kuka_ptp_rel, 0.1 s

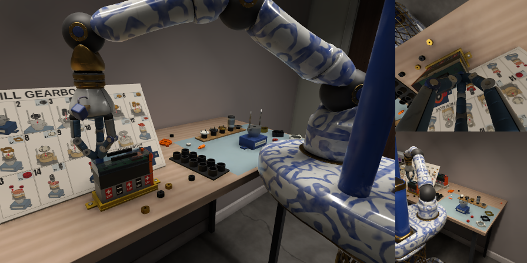R joints -63 52 9 58 -8 70 29, 299 556 134, 1 1 -100, 75 66 2, 3, tips 0 -8 146, 8 6 147, -8 5 147. Torso joints 594. Base. Camera -203 594 332, 81 -50 -30, -52 -85 2

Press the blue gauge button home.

PTP_REL {A1 0.03, A2 0.26, A3 -0.02, A4 0.01, A5 -0.02, A6 -0.25, A7 -0.03}
GRIP(7.3)
SET_thumb({thumb_x 0.0, thumb_y 1.0, thumb_z -0.6})
SET_index({index_x -1.0, index_y -0.5, index_z -0.5})
